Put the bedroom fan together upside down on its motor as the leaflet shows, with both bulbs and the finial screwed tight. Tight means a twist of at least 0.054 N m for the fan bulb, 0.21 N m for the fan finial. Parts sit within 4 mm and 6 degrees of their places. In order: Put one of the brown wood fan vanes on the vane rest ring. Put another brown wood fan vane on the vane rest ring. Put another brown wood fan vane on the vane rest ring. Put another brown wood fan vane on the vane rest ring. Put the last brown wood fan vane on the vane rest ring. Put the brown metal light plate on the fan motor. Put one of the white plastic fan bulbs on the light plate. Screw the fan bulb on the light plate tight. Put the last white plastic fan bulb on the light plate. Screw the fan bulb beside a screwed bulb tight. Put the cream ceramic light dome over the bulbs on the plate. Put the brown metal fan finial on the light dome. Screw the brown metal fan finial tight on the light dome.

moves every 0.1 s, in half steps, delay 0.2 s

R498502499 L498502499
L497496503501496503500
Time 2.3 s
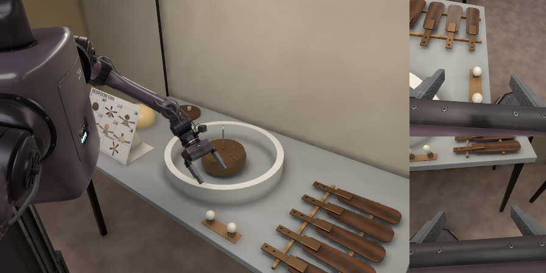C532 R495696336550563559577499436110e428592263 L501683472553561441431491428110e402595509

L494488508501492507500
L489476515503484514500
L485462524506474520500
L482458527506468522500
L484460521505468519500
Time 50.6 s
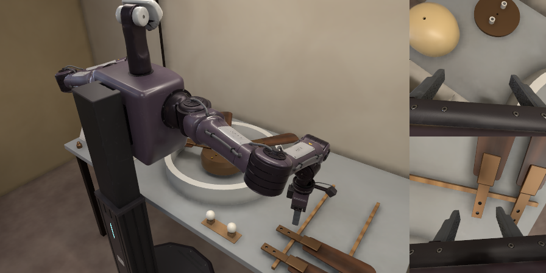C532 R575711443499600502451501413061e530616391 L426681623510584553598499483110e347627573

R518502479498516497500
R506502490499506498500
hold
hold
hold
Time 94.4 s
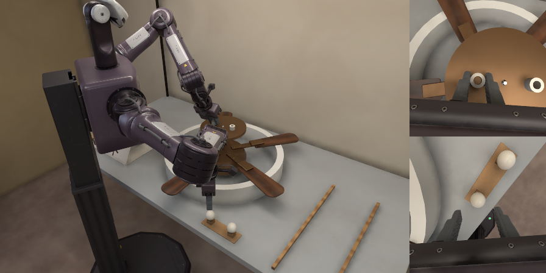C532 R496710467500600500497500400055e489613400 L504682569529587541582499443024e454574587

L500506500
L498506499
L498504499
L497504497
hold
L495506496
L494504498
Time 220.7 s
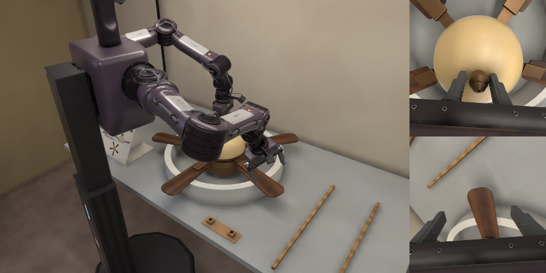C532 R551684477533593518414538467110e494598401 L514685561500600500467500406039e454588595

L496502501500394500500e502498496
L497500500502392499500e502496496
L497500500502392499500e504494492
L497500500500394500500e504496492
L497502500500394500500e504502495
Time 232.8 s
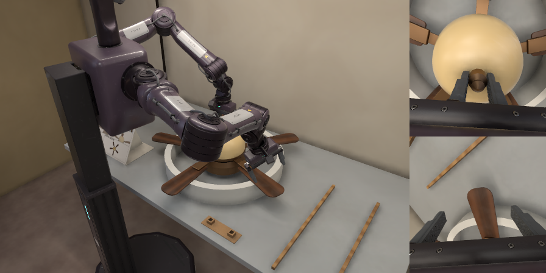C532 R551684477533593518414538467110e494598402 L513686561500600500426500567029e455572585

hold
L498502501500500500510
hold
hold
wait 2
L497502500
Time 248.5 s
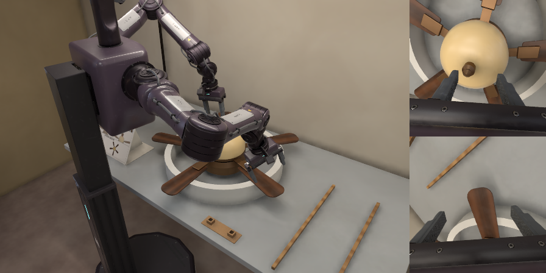C532 R551684477533593518414538467110e494598401 L501667560521598500412519543066e436556601

L425478493482456466500
L436482495483464470500
L456490498487474480500
L472496499492484486500
L486498501495492494500
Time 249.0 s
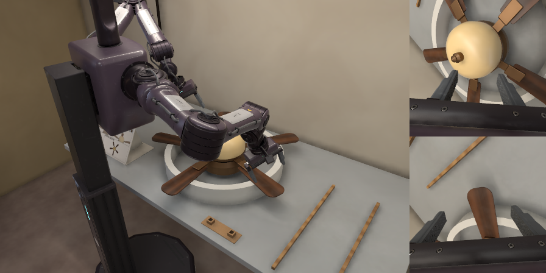C532 R551684477533593518414538467110e494598402 L482660559552586501414552500066e421556612

hold
L497502500
hold
hold
hold
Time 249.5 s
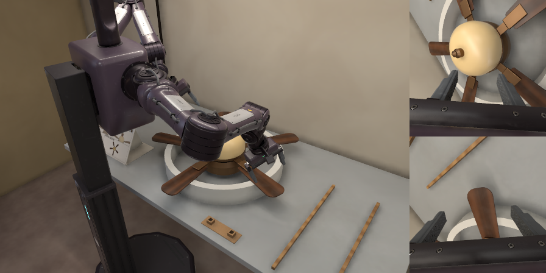C532 R551684477533593518414538466110e494598402 L480660559555583502417555494066e420556613

L496504501
hold
hold
hold
hold
hold
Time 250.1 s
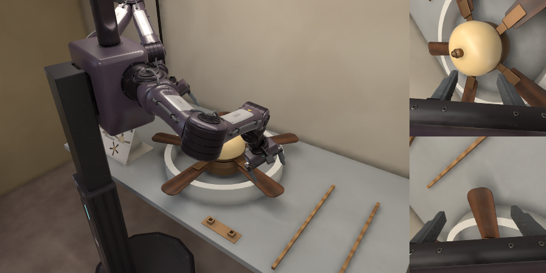C532 R551684477533593518414538467110e494598402 L479660559555583502417555494066e420556613

hold
hold
hold
hold
hold
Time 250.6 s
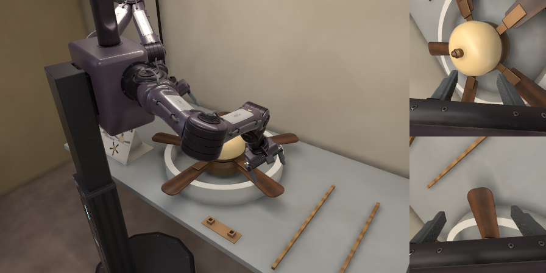C532 R551684477533593518414538467110e494598402 L479660559555583502417555494066e420556613

done
